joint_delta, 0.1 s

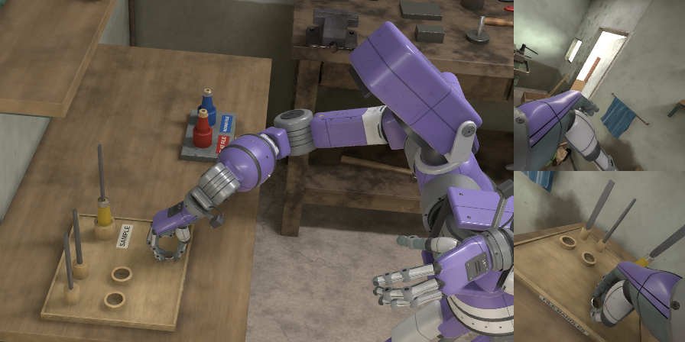R joints 91 26 -71 88 -144 75 -121, 618 -61 29, 0 0 -100, 100 1 0, 18, tips 15 30 124, 24 64 125, 6 63 125, -10 40 64. L joints 123 147 -36 141 111 -56 94, 249 380 456, 84 -38 -38, -44 -89 -7, 96, tips 15 12 123, 21 -106 124, 4 -106 125, -13 -107 122. Torso joints 422. Base. Camera 523 1239 1291, -5 -79 -61, -100 2 6

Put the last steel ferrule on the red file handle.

R500500500500500500500484t502515496i499492498m500492497r500500497 B500500500
